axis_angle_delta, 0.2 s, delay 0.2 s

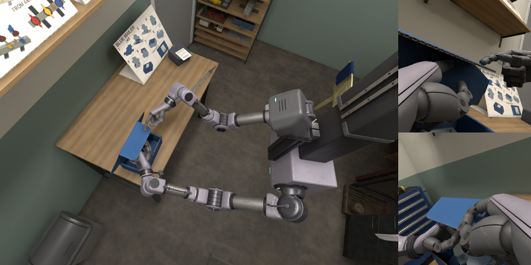R 647 -81 1019, -12 83 -55, 98 19 8, 0, tips 33 78 94, 26 106 123, 5 40 64, -11 38 59, -27 36 54. L 687 -21 941, -10 -93 -36, -78 30 -54, 0, tips 33 -78 95, 31 -145 95, 5 -40 64, -11 -37 59, -27 -37 54. Base. Camera 478 337 1940, -4 -43 -90, -99 -12 10

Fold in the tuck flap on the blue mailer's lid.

right position: 2.0 0.4 4.0; rotation: 0.05 1.00 -0.02 0.6; thumb: 0.0 0.0 0.0; index: 0.0 0.1 0.0; middle: 0.0 0.0 0.0; ring: 0.0 0.0 0.0; little: 0.0 0.0 0.0
left position: -0.1 0.1 0.0; rotation: -0.20 0.91 0.35 0.1; gripper: 0.2; thumb: 0.0 0.0 0.0; index: 0.0 -0.1 -0.2; middle: 0.0 0.0 0.0; ring: 0.0 0.0 0.0; little: 0.0 0.0 0.0
base: 0.0 0.0 0.0
